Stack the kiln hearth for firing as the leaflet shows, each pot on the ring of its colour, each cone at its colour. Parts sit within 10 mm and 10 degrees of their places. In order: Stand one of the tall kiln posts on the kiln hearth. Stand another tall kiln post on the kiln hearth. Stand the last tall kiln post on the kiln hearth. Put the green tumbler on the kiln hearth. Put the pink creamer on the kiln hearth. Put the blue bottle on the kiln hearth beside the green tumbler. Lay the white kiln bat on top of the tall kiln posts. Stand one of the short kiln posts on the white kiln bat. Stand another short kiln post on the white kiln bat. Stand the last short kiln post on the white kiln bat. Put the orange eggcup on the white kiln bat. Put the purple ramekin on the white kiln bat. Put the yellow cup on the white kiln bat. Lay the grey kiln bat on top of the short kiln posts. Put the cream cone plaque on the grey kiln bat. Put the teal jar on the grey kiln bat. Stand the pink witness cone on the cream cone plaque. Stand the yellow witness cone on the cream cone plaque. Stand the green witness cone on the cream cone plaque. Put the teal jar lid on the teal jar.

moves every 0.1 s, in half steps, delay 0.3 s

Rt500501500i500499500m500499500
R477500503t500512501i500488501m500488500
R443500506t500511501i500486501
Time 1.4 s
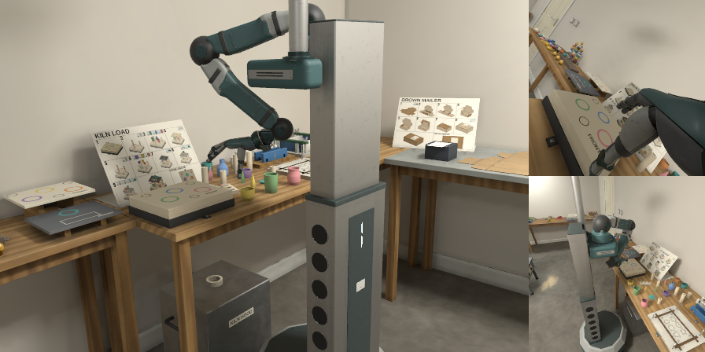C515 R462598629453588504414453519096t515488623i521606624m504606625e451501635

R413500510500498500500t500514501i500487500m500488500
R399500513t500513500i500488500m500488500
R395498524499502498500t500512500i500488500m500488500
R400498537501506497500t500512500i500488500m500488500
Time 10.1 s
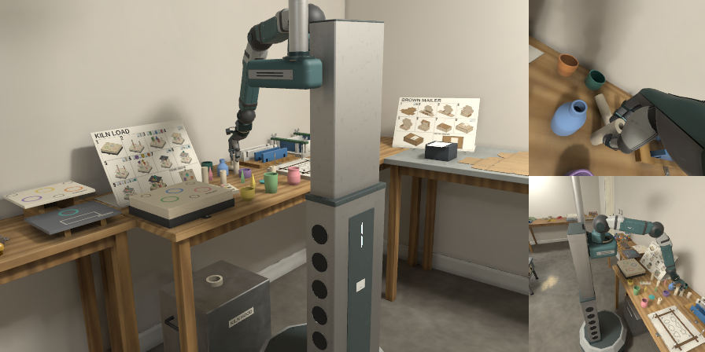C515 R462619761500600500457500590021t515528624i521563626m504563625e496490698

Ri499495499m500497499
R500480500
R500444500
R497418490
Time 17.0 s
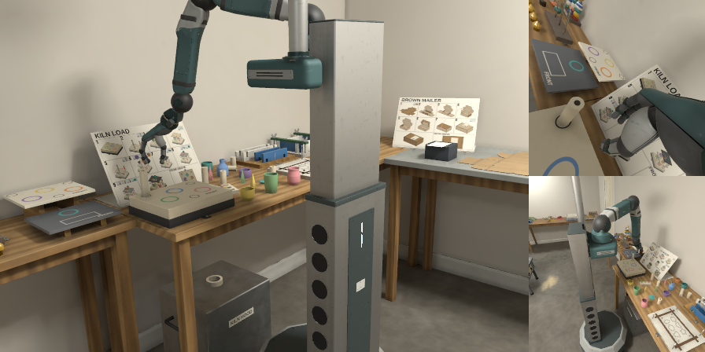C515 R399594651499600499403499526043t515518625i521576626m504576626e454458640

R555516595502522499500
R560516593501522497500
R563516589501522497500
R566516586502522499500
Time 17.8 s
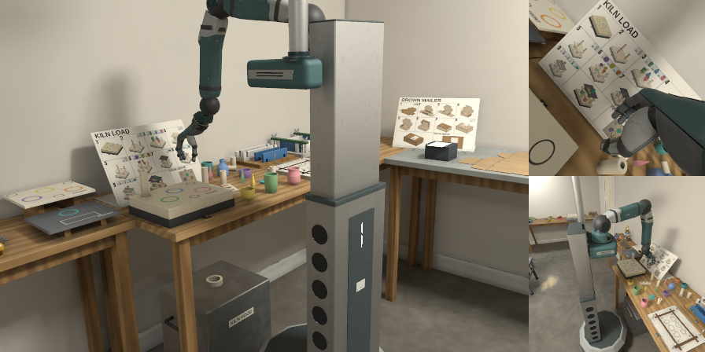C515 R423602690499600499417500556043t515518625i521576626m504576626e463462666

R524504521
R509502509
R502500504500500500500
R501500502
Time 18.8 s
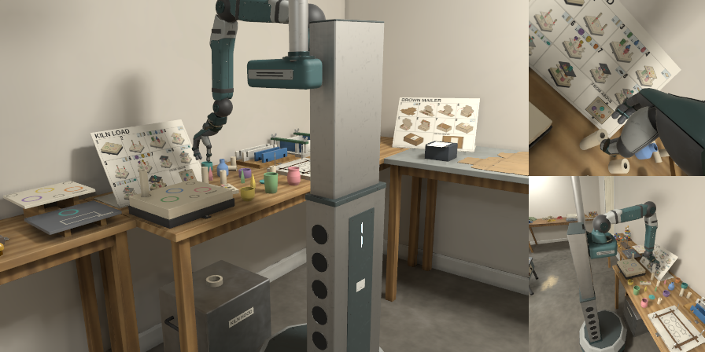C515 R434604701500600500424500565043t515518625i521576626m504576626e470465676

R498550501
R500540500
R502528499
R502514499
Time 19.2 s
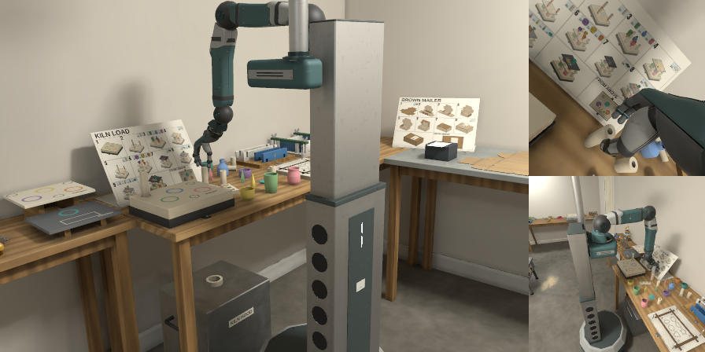C515 R434612701500600500424500565043t515518625i521576626m504576626e469472677

R500504500
hold
hold
hold
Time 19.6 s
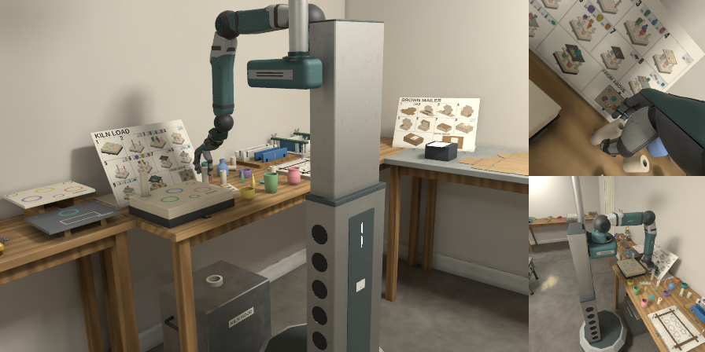C515 R434619701500600500424500565043t515518625i521576626m504576626e468479677

Rt500506500i500494500m500494500
hold
Ri500493500m500494500
Rt500505500i500493500m500494500
Rt500504500i500493500m500494500
Rt500504500i500493500m500494500
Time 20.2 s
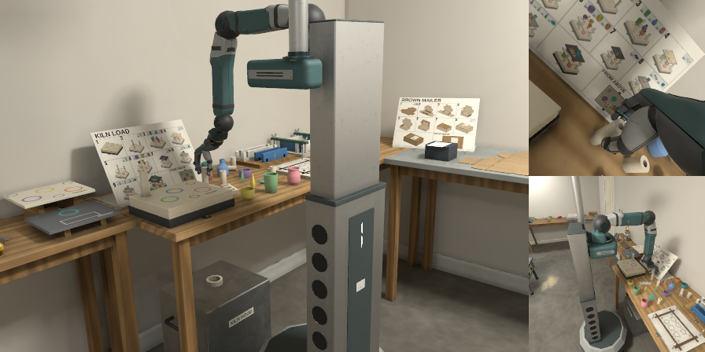C515 R434619701500600500424500565033t515523625i521571626m504571626e468479677

Rt500505500i500493500m500494500
Rt500505500i500493500m500494500
Rt500503499i500497499m500499499
Rt501507498i500496498m500499499
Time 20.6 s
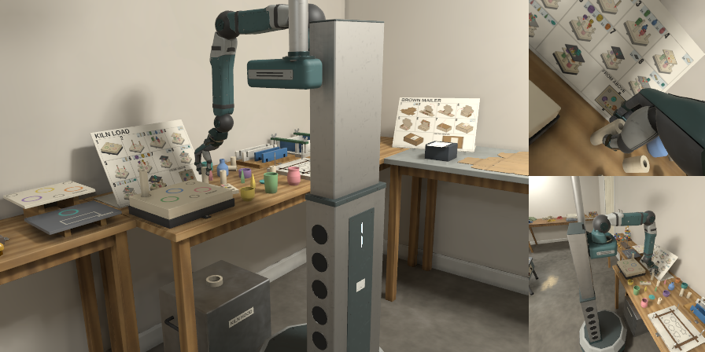C515 R434619701500600500424500565022t515527625i521563626m504564626e468479677

Rt501510497i499495497m500498498
hold
Ri499493498m501496499
hold
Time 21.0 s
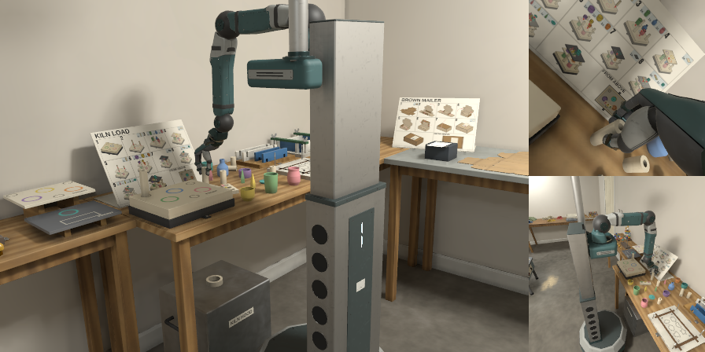C515 R434619701500600500424500565019t515528625i522561626m504563626e468479677

Rt500509498
hold
hold
R500462500
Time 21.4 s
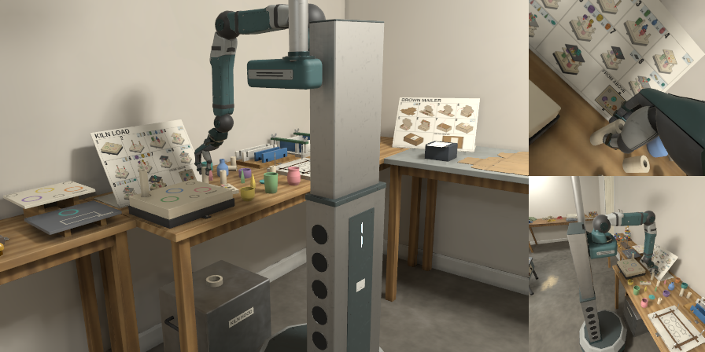C515 R434619701500600500424500565019t515528624i521561626m504563626e468479677

R498422496500498500500
R495408476499494498500
R488416450499490498500
R480446420500482500500
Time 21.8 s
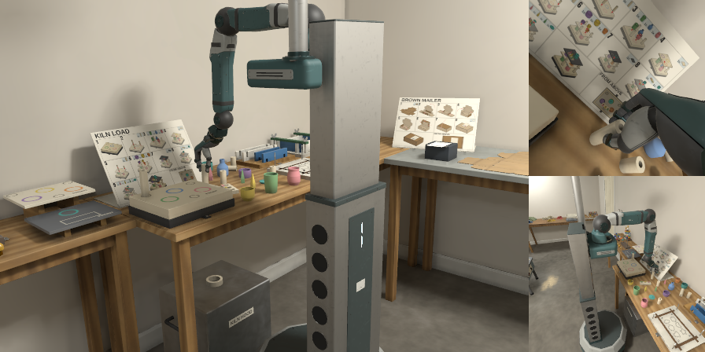C515 R434613701500600500424500565019t515528624i521561626m504563626e468476677

R474478399500478500500
R472494391500476500500
R472498395500476500500
R476498413500480500500
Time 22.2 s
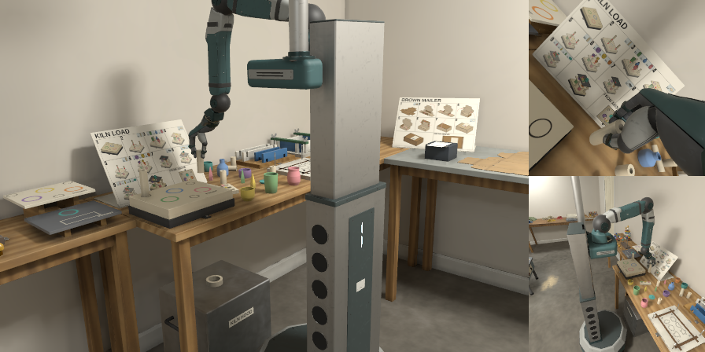C515 R431599688500600500418500557019t515528624i521561626m504563626e467459670

R483498435498486501500
R490498462498492501500
hold
hold
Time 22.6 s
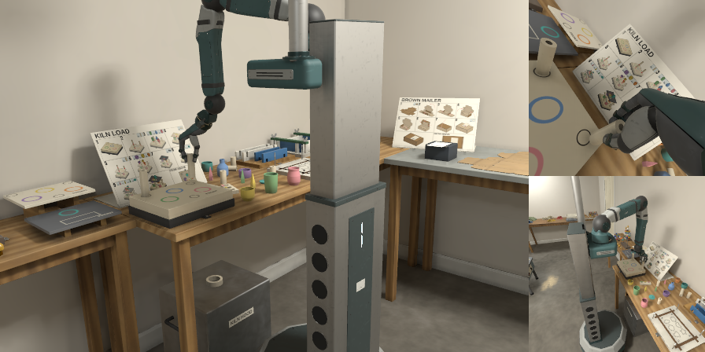C515 R426598668500600500410500543019t515528624i521561626m504563626e460457657

hold
hold
R499506498502496499500
R497512499504494498500
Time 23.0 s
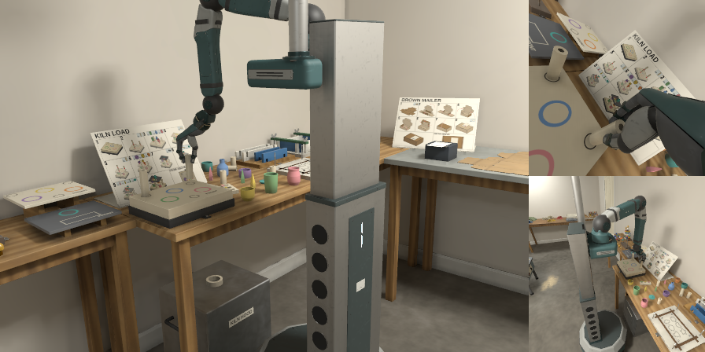C515 R425598665500600500409500541019t515528624i521561626m504563626e459457654

R497516499504494498500
R499516498504494500500
R500516500
R500512500
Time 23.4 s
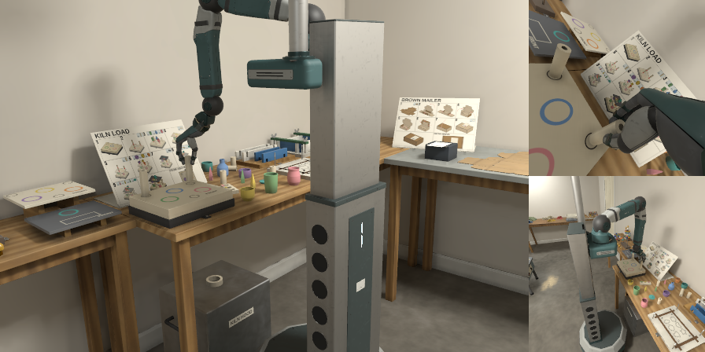C515 R425600665501600502407500538019t515528624i521561626m504563626e458459654

R502508499
hold
R500500500
hold
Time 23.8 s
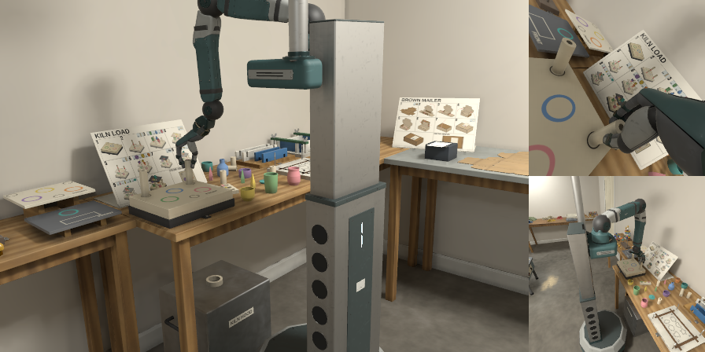C515 R425603665500600503407499536019t515528624i521561626m504563626e457462654

Rt501507499i500496499m500497499
Rt500502500i500499500m500499500
Rt500499500i500501500m500501500
Rt500497500i500503500m500503500
Rt500495500i500505500m500505500
Rt500489499i500514499m500512499
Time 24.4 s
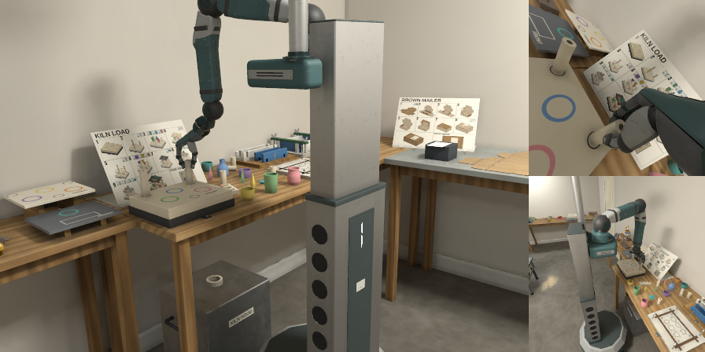C515 R425603665500600503407499536020t515527625i521561626m504563626e457462654

Rt500494499i500511499m500509499
Rt500497500i500507500
hold
hold
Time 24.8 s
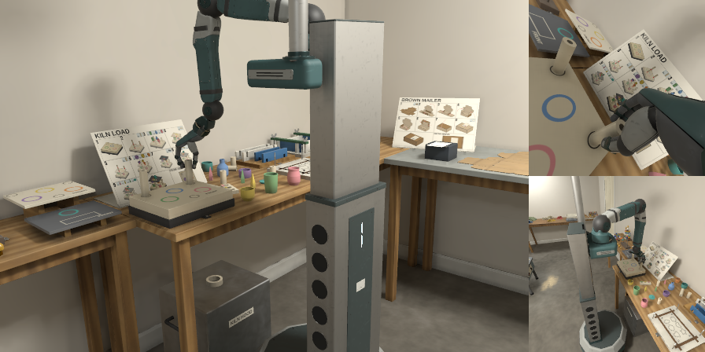C515 R425603665500600503407499536037t515520624i521571625m504572626e457462654

Rt500501500
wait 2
R500482500
R500464500
R502464499
R502474499
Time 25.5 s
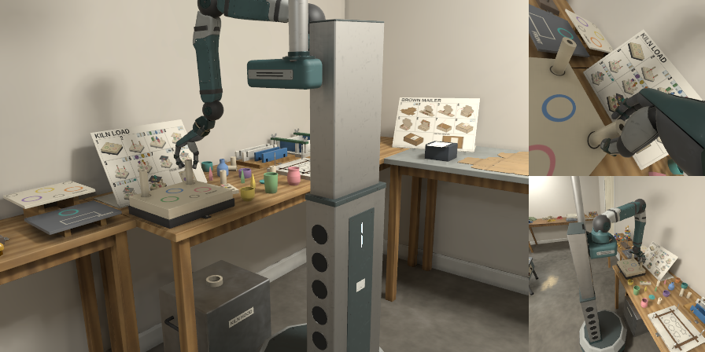C515 R425603665500600503407499536040t515519624i521575626m504575625e457462654

R500486500
hold
hold
hold
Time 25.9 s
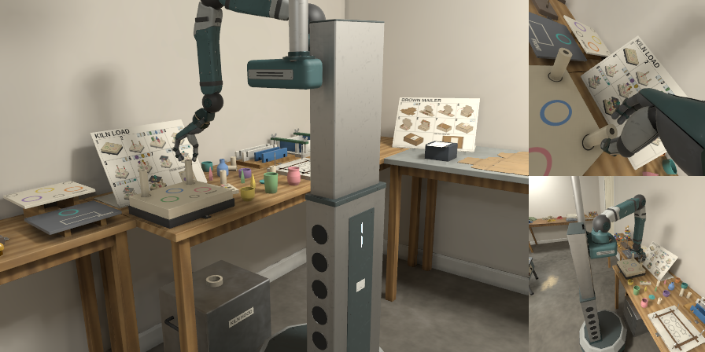C515 R425596665500600503407499536040t515519624i521575626m504575625e459456654

Rt500499500i500501500m500499500
Rt500493501i499509501m500491496
Rt500481501i497520501m501476479
Rt500474500i495525499m501471459
Rt500476498i495521497m501480460
Ri498512497m501494473
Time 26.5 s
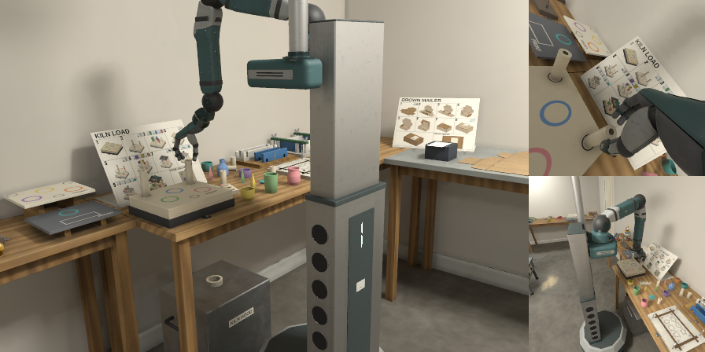C515 R425596665500600503407499536044t515515625i521580627m504568622e459455654

Ri499505498m501499489
Rm500500495
hold
R504492516498506501500t500502501i499498501
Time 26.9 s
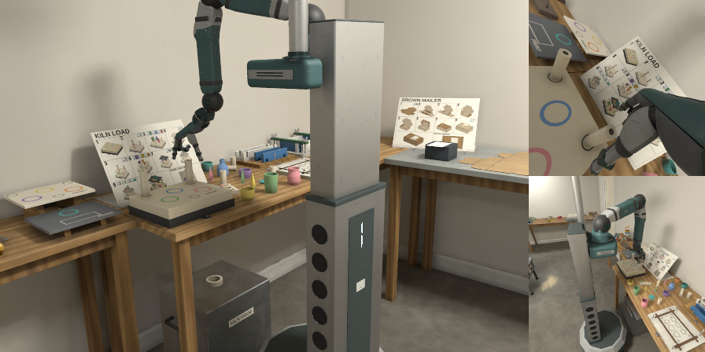C515 R425596665500600503407499536070t515489623i516605624m506544578e459455654

R507482541496516502500
R512472563494526505500
R516466577493530508500
R516462584493532508500
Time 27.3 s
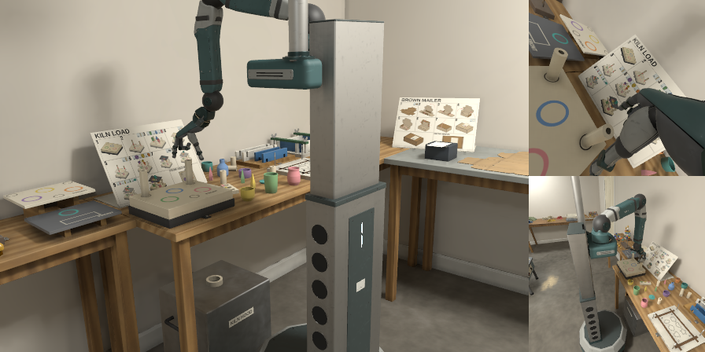C515 R425594667500600502408499539070t515489623i515605624m506543575e459455654

R516462586493534508500
R517462588493534508500
R518462589494534510500
R519462591494532510500
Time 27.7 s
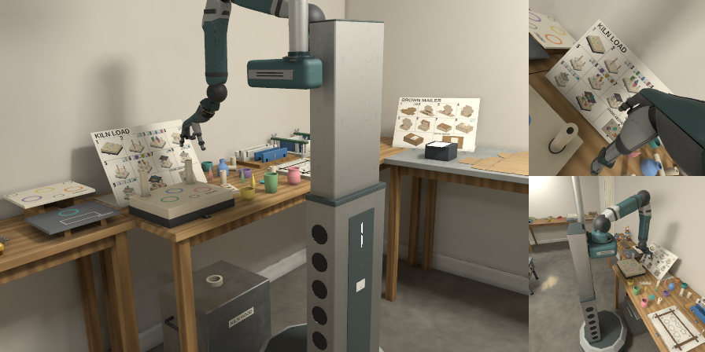C515 R427587684494600497420497560068t515491624i515603624m506543575e466449662

R520458593494532510500
R521458595494532510500
R522458597495532512500
R521460595495532512500
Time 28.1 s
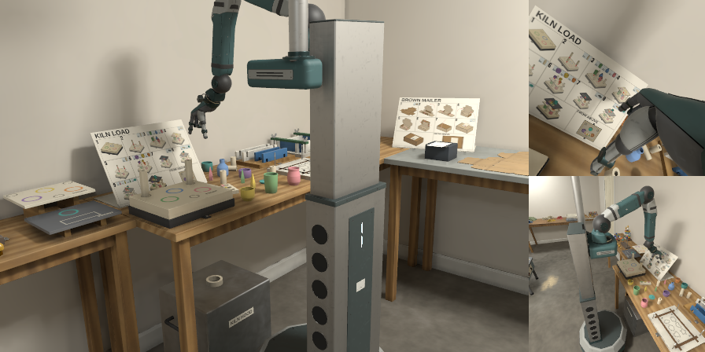C515 R431578703486599494438496578068t515491624i515603624m506543575e475443670

R521458595495532512500
R521458595495530512500
R522458597496530513500
R522458597496528513500
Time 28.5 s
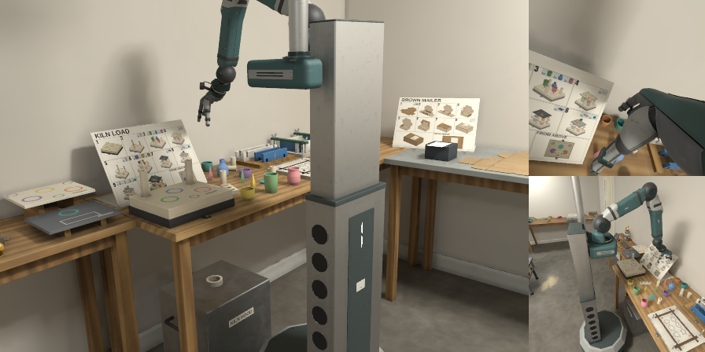C515 R434569723476597494459495591068t515491624i515603624m506543575e484439676

R521458595496528513500
R521458595496526513500
R520458593497526513500
R520460593497526513500
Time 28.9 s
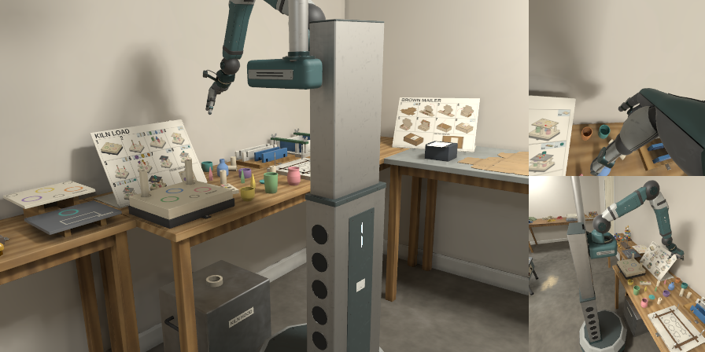C515 R438560744465594497481496598068t515491624i515603624m506543575e491437680

R522460592498524514500
R518464580497520513500
R515474560498516510500
R512484537501510506500
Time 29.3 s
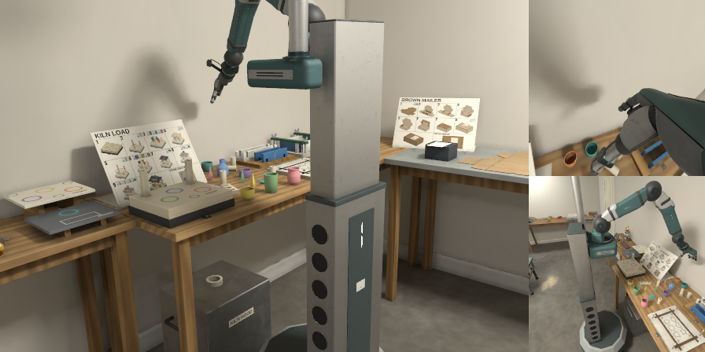C515 R441550764455590501501499600068t515491624i515603624m506543575e496438684

R505492515501504502500
hold
hold
hold
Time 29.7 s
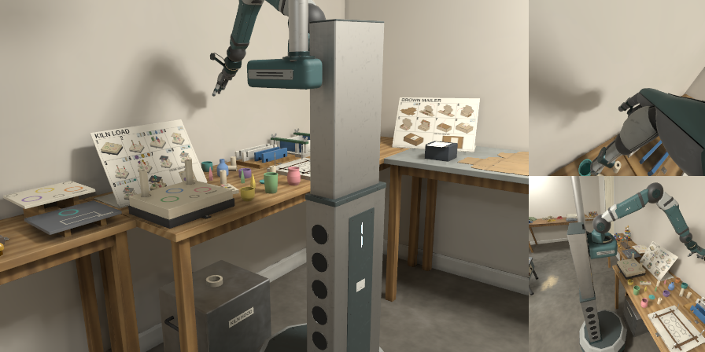C515 R444545776450587505511500599068t515491624i515603624m506543575e499440687

R500504500
R500512500e500512500
R500520500e500522500
R500528500e502530499
R500534500e500536500
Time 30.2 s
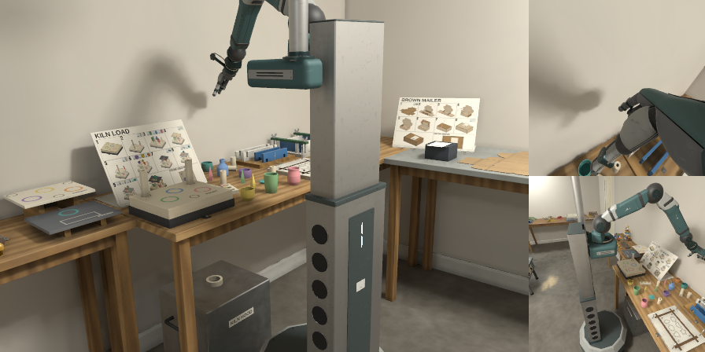C515 R444546776450587505511500599068t515491624i515603624m506543575e499441687

R500542500e500542500
R500550500e499548503
R500554500e497550504
R500546500e499544503
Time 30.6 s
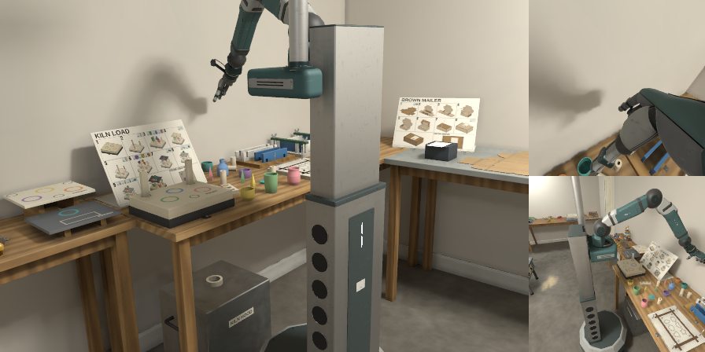C515 R444553776451587505511500599068t515491624i515603624m506543575e499447687

R500540500e500540500
R500538500e500540500
R500538500e500540500
R500538500e500540500
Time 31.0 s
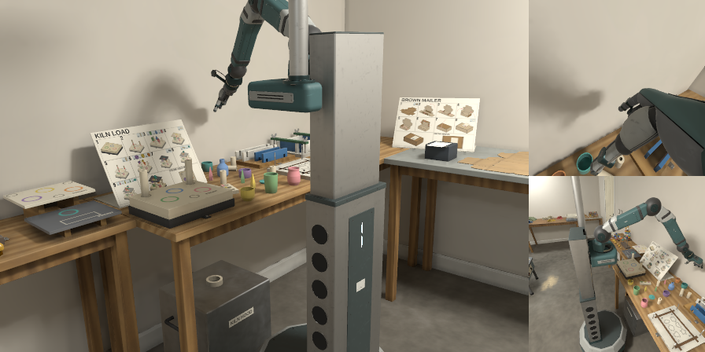C515 R444564776451587505511500599068t515491624i515603624m506543575e499457688

R500542500e500542500
R500540500e500542500
R500542500e500542500
R500544500e500542500
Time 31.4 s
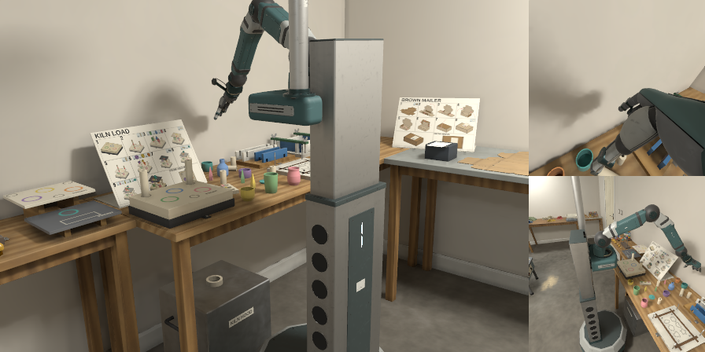C515 R444573776451587505511500599068t515491624i515603624m506543575e499466688

R500540500e500540500
R500538500e500538500
R500538500e500538500
R500536500e500538500
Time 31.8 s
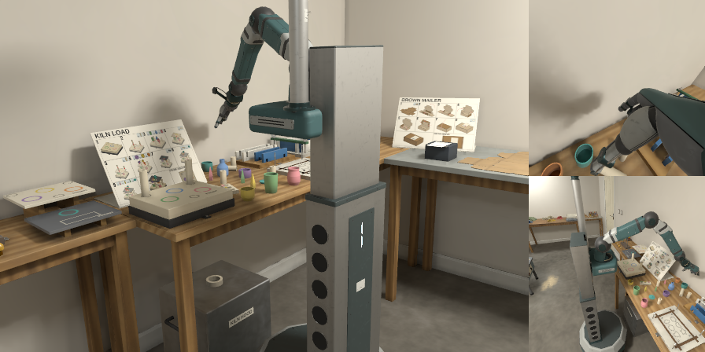C515 R444582776451587505511500599068t515491624i515603624m506543575e499476688

R500540500e500538500
R502538499e500538500
R500538500e500538500
R500536500e500538500
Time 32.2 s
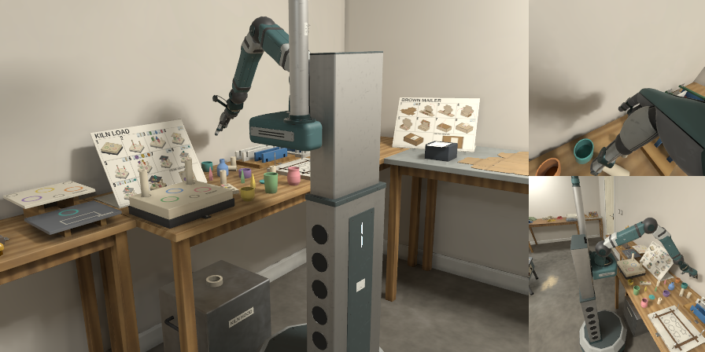C515 R444590776451587505511500599068t515491624i515603624m506543575e499484688

R500538500e500538500
R500538500e500538500
R500536500e500536500
R500536500e500536500
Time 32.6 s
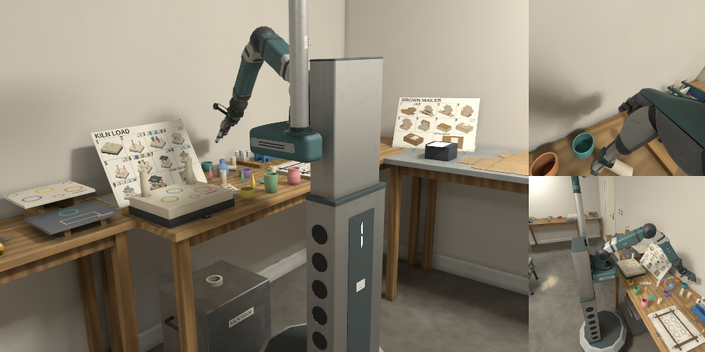C515 R444599776451587505511500599068t515491624i515603624m506543575e499492688

R500536500e500536500
R500536500e500536500
R500534500e500536500
R500534500e501536497
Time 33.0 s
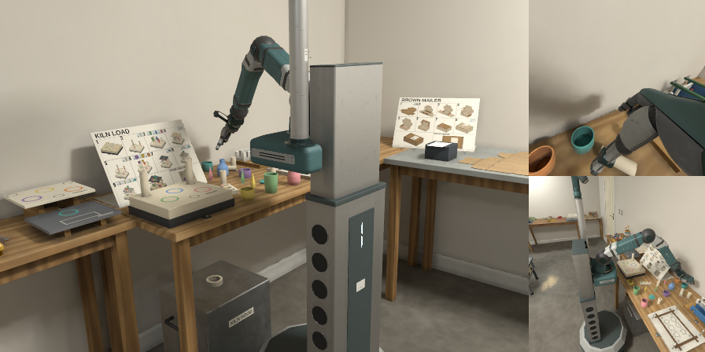C515 R444607776451587505511500599068t515491624i515603624m506543575e499501688

R500528500e502532495
R500520500e503524496
R500510500
hold
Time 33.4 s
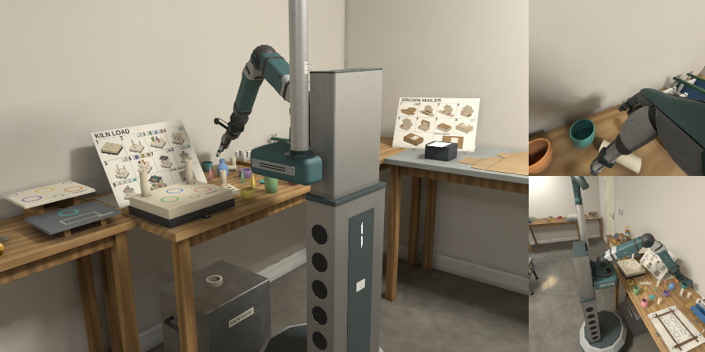C515 R444615776451587505511500599068t515491624i515603624m506543575e499509688

hold
hold
hold
R500502500t500510501i500488501
